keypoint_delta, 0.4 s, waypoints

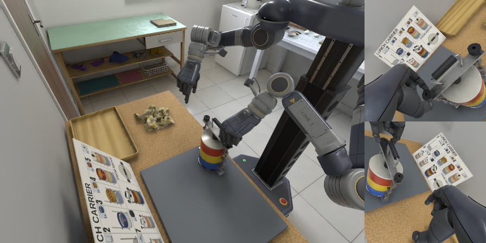R 45 471 656, 0 100 0, -42 0 -91, 42, tips 15 8 124, 15 86 126, 6 43 74, -10 40 66, -21 39 60. L 171 497 424, 2 100 -5, 95 0 30, 10, tips 16 -29 124, 15 -63 125, 7 -45 63, -10 -43 56, -22 -42 51. Base. Camera 707, 1 69 72, 100 -2 0

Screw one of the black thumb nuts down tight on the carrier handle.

R560494389494499509506499494t500500500m500500500r500500500l500500500 L500499500491501497510501503t501489497i502513496m500500500r500501500l501501500
